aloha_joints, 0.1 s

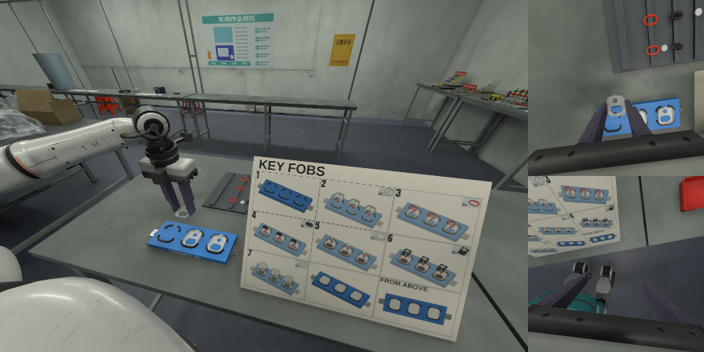R joints 130 51 -88 119 -50 106 -106, 300 -200 1072, 0 0 -100, 0 -100 0, 128. L joints 124 93 -115 116 -88 98 42, 340 452 885, 1 0 -100, 32 -95 0, 41. Torso joints 276. Base. Camera 145 47 1263, 70 44 -57, 53 -85 0
[2.164, 1.615, -2.004, 2.018, -1.529, 1.717, 0.741, 0.32, 2.277, 0.897, -1.528, 2.082, -0.873, 1.845, -1.845, 1.00, 0.276, 0.000, 0.000, 0.000]

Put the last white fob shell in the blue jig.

[2.214, 1.765, -1.994, 2.146, -1.553, 1.811, 0.740, 0.31, 2.280, 0.894, -1.526, 2.077, -0.870, 1.850, -1.845, 1.00, 0.274, 0.000, 0.000, 0.000]
